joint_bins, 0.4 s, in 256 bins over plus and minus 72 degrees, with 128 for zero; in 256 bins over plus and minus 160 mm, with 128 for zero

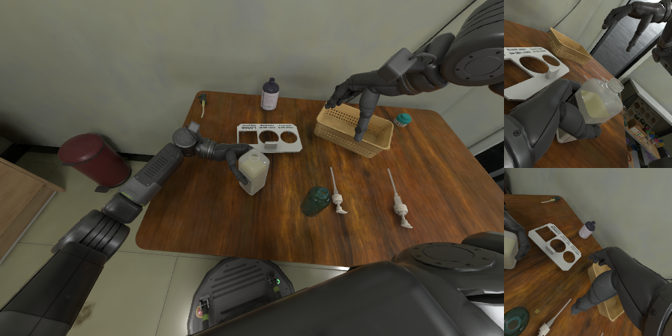R joints 33 102 0 133 -90 73 -135, 380 -341 241, 0 0 -100, 100 0 0, 96, tips 15 -12 123, 21 106 124, 4 106 125, -13 107 122, -28 104 102. L joints 58 10 -58 73 120 -72 1, 384 -130 81, -89 -38 -26, -39 92 0, 68, tips 15 -6 124, 21 -90 126, 4 -88 125, -12 -89 122, -28 -96 106. Torso joints 184. Base. Head -17 48. Camera 146 -26 503, 51 -20 -84, -30 -95 5

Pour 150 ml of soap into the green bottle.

128 128 128 128 128 128 128 255 128 128 128 128 128 128 128 128 128 128 128 128 128 128 128 128 128 128 128 128 128 128 172 128 131 128 128 132 128 128 127 128 128 133 128 128 131 130 128 128 128 128 128 128
